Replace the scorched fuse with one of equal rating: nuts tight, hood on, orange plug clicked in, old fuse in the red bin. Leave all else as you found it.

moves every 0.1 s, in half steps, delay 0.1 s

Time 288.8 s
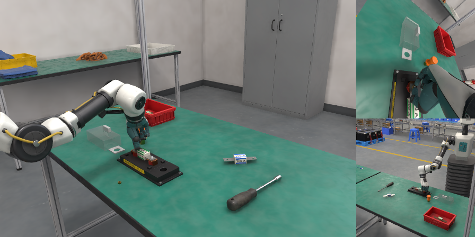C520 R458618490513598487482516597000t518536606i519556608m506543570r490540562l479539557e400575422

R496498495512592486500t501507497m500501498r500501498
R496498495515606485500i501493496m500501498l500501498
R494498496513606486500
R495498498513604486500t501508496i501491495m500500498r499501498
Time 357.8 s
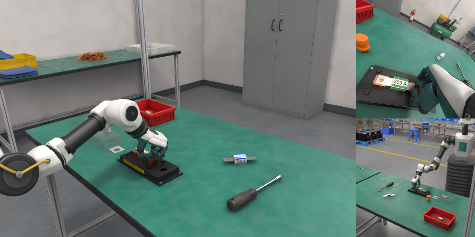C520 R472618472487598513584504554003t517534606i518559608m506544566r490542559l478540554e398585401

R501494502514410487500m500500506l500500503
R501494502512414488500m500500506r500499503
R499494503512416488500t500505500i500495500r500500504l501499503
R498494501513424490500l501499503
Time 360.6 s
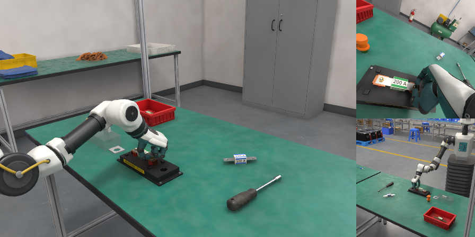C520 R472618472487598513584504554003t516534606i518560608m506544567r490542559l478541554e398585401

R499494503516408487500m500499504r500500502
R501494502512414488500m500499503r500500502l500500502
R501494502512418488500t500505500i500495500m500501504r500498505l501498504
R499496503511424491500t500505500
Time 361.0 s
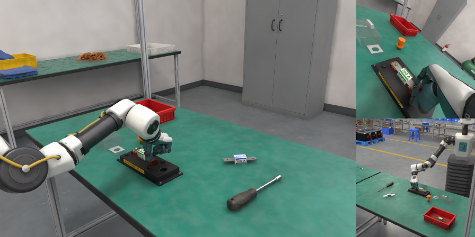C520 R473618473488598513532492594003t517534606i518561608m506542572r490542562l478541557e408579394

R498496501509430492500i500495500
R497496503509436492500t500499499i500498499
R496496502507460495500t501501498i501496497m500500499r500500498l500500499
Rt501502498i501496498m500500497l500500498
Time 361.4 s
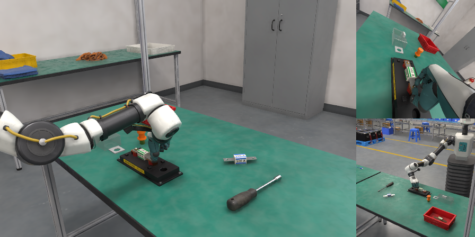C520 R473618473487598514483484597000t517536606i518557608m506543574r490540566l479539560e417568403

R495496498t500503499r500500497
Rt500504499m500500497l500501498
R495498498500504500500t500505498i501496498r500501498l500501498
R497498497495530504500i501495498m500500498r500501498l500501498
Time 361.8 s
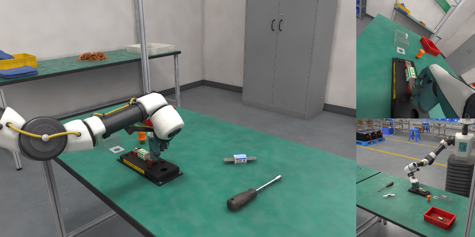C520 R473618474487598514481484597000t518536606i519557608m507544570r490540563l479540557e418566405

R496498495492556508500t501506497i501494497m500500498r500501498l500500498
R494498496491568508500i501493497m500500498r500501498
R495498498491576508500t502507497i501492496m500500498l500500498
R497498497489582511500t502508496r499500498
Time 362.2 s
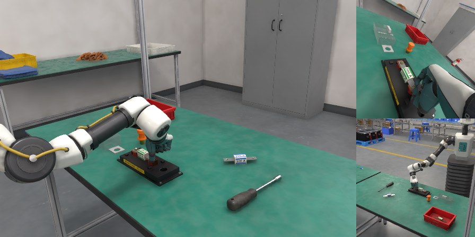C520 R473618473487598513522490597000t516536606i519557608m507544568r490542560l478540555e413575396

R495498498489586511500
R495498498489592511500t503509495i502491495m500501498r500500498l501501499
R493496499489594511500
R493496499486602513500t504510495i502490495m500501498r500501499l500501499
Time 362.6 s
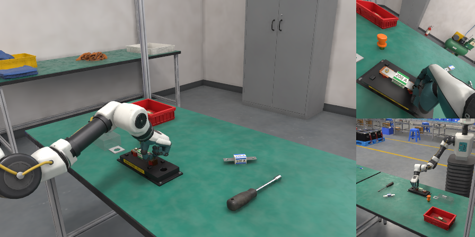C520 R473618472487598514576501564000t516536606i519556608m507544566r490541558l479541553e403584396

R493496499487608514500t504511494i502490494r500501499
R492496501487612514500
R493496505486604513500t504509495i501491495m500500499l500500499
R494494507490564507500t502503499i499496498m500500499l501500500
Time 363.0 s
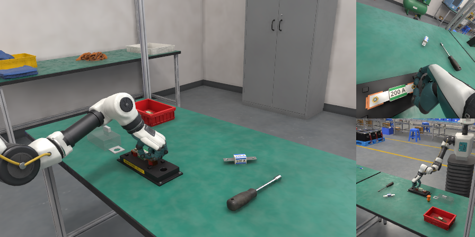C520 R472618471486598514598515490000t514537606i522556608m507545565r490542557l478541552e395584411

Rt502498500i498501500m500500501l500500501
Rt502496500i499504500m500500501l500500501
Rt502494501i499506501
Rt502495501i499508501m500499504r500498504l500500502
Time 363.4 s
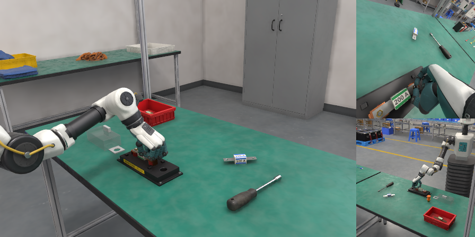C520 R472618472487598514595517473002t515534605i520558607m507545565r490542557l478541553e395581419

Ri498507501m500499506r500499504l501498505
Rt502499500i498506500m500499507r500499504
Rt502499500i498503500r500500503l500500502
R499498498m500500503l500500502
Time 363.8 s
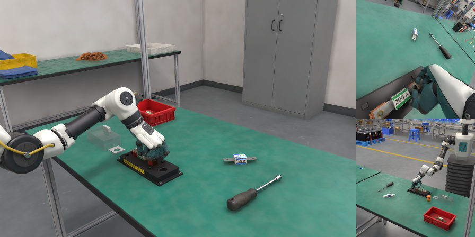C520 R472618472487598514595516473009t516530606i518566608m507543572r490541562l479539557e394581419

R499498498t501500500i499500500r500499504l501499502
Rt501504499i501496498m499500500r500499502l501499501
Rt501507498i501493497m500500497r500500498l500500498
Rt501510496i502490496r500500497l501500497
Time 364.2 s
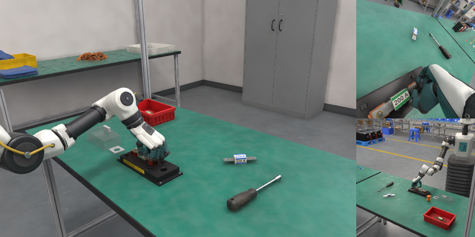C520 R472618472487598514595516473007t518532606i518564607m506543573r490540565l479539559e395581419

Ri501493497m500500497r500500497l501501497
Rt499494502i499504503m500500502r500500502l500500502
R501486497t500491503r500501503
R501470497l500500503
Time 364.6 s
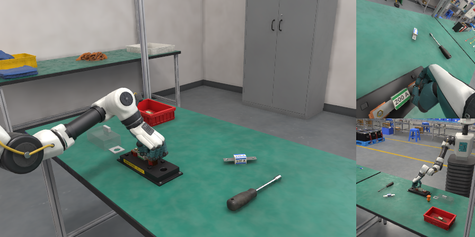C520 R472618472487598514595516472002t518535605i518560606m506543571r490540563l479539557e394581419

R501446493501508497500t500497501m500500502r500500502
R504424483500520496500t500501500
R512422467499528494500
R523434447499534494500
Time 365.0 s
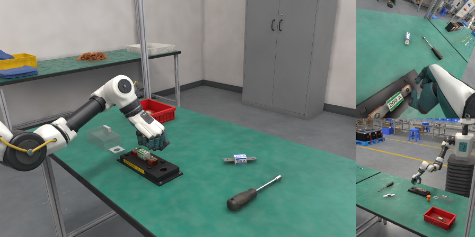C520 R473606470491598515592514463009t518530607i518564608m507543574r490540566l479539559e396579419

R532458428499536494500
R542480415499536492500
R545494407497538493500
R544496405497538493500
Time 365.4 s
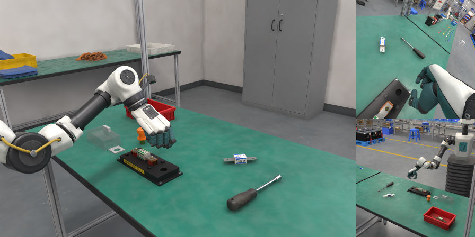C520 R482599453501599516579509440008t518530606i518564608m507543574r490540566l479539559e402578413

R543494408499536492500
R543496408499536492500
R545496407499536492500
R543496408499536492500
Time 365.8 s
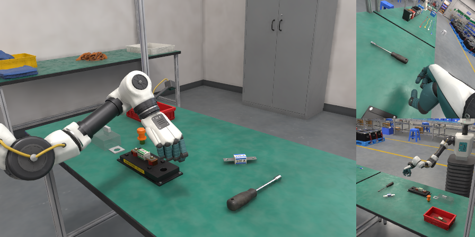C520 R493599432510599513560504420008t518530606i518564608m507543574r490540566l479539559e410577402

R543494408499538492500
R543494408499538492500
R544496409499536492500
R540496416499532494500
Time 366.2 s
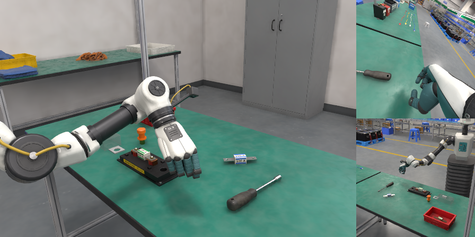C520 R503599412519598508535501406008t518530606i518564608m507543574r490540566l479539559e416572392

R530494433499526494500
R520494455498518496500
R510496476499508498500
R501496491499502498500
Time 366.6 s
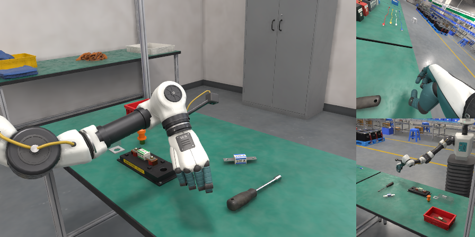C520 R510599399523597504518500402008t518530606i518564608m507543574r490540566l479539559e420567389

hold
hold
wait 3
R496494502
hold
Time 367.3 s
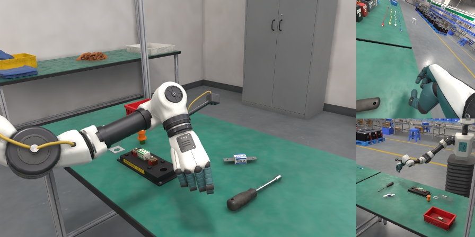C520 R510599398524597504518500402008t518530606i518564608m507543574r490540566l479539559e421567388

hold
hold
B499499501
B497497503
B495493507
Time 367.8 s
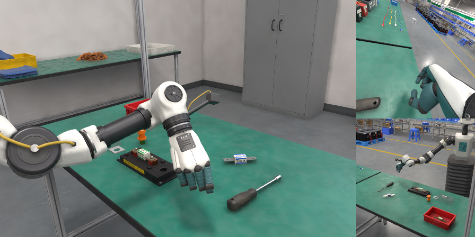C520 R510598399524597504518500402008t518530606i518564608m507543574r490540566l479539559e421567389

B492489512
B489485516
B486482519
R497496497 B484479522
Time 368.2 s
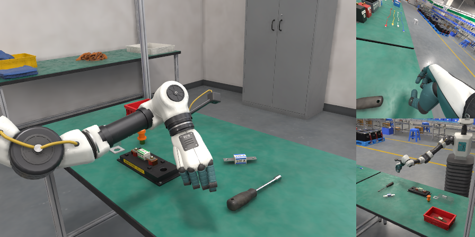C520 R512598400524597505522500402008t518530606i518564608m507543574r490540566l479539559e423567387

B481476525
B479473528
B478470530
B477468533
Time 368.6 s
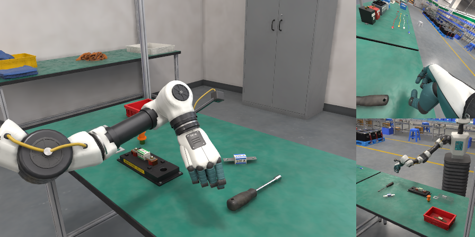C520 R516598403523597507529500404008t518530606i518564608m507543574r490540566l479539559e429567383

B475466535
B474465536
B474465537
B474465537
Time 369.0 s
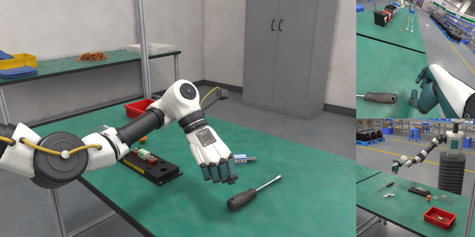C520 R522599407522597509539500408008t518530606i518564608m507543574r490540566l479539559e437567378

B474464537
B474465536
B475466535
B476467534
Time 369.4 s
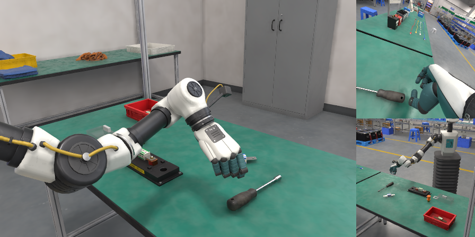C520 R528599413521597512549500413008t518530606i518564608m507543574r490540566l479539559e447567375

B477469533
B478472530
B480474527
B482476525
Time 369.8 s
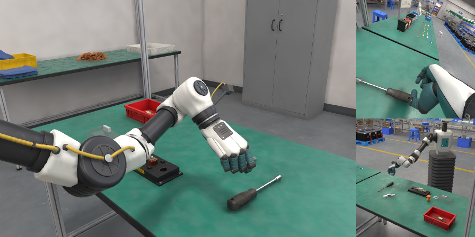C520 R532599418520597514557500418008t518530606i518564608m507543574r490540566l479539559e455567372

B484479522
B486482518
B490486514
B493490511
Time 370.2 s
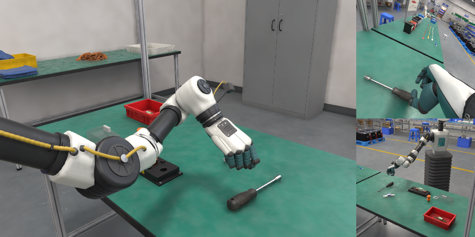C520 R535599422519597515563500422008t518530606i518564608m507543574r490540566l479539559e461567371

B495494507
hold
hold
hold
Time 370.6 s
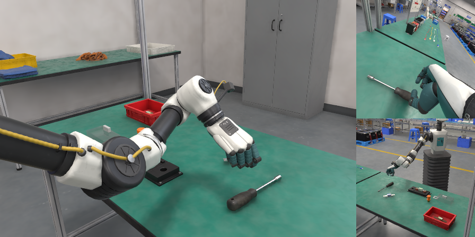C520 R536598424519597516565500424008t518530606i518564608m507543574r490540566l479539559e463567371

hold
hold
hold
hold
